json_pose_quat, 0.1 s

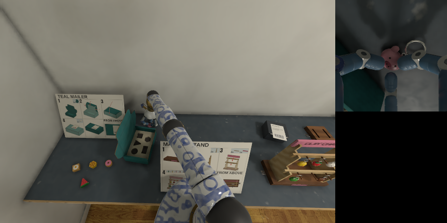R 632 303 781, -10 15 -98, 31 -93 -17, 20, tips 0 -18 132, 15 9 132, -15 9 132. Base. Head 2 48. Camera 19 154 1607, 67 2 -74, 4 -100 0
{"arm": {"position": [0.632, 0.303, 0.781], "rotation": [0.083, -0.983, -0.161, 0.036], "gripper": 0.020, "thumb": [0.000, -0.018, 0.132], "index": [0.015, 0.009, 0.132], "middle": [-0.015, 0.009, 0.132]}, "base": [0.000, 0.000, 0.000], "head": [0.035, 0.839]}

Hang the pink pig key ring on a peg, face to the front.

{"arm": {"position": [0.631, 0.303, 0.777], "rotation": [0.082, -0.983, -0.162, 0.039]}}
